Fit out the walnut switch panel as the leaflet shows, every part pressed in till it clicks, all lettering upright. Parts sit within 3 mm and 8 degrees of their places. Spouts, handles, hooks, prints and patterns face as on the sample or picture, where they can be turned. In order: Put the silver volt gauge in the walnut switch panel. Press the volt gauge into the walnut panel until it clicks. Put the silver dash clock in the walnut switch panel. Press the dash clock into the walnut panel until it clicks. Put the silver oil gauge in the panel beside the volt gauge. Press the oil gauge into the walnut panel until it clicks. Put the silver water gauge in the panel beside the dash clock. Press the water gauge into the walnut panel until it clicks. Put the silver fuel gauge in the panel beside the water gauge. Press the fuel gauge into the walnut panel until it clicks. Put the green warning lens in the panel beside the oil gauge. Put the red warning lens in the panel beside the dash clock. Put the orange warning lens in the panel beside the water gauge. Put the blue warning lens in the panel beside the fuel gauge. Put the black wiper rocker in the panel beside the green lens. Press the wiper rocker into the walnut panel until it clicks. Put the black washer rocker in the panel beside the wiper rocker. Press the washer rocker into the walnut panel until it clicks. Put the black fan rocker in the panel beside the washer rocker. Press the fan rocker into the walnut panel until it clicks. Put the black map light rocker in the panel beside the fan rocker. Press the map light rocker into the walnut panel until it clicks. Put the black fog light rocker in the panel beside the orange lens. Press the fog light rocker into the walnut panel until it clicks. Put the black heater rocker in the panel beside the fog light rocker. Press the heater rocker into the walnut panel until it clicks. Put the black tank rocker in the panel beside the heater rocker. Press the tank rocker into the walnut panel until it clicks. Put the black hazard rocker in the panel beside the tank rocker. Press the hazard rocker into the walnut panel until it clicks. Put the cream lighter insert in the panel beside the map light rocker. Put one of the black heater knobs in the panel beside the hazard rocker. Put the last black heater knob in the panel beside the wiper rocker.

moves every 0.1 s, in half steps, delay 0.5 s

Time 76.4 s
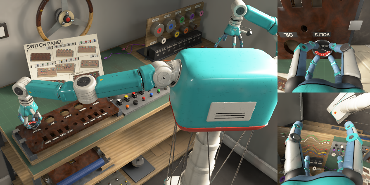C538 R635693610499600500400499491126t500427623i572500623m500572623r428500623e701667600 L387755508500600499493499400039t500527623i526500623m500475623r472500624e457690496

Lt500505500i506500501m500490501r496500500
L506496497500500497500t500513500i516500501m500480501r487500500
L511490500t500513500i518500500m500477500r487500500
L522480515i511500499m500487499
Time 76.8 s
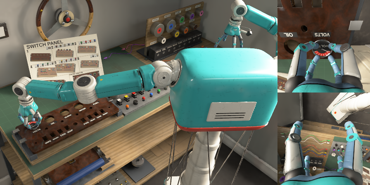C538 R635693610499600500400499491126t500427623i572500623m500572623r428500623e701667600 L387755508500600500493500400038t500526623i527500623m500475623r474500623e457690496

L539476529i502500499m500500499
L561484547501500499500i498500499m500505499
L576492563m500505500
L583498567m500503500
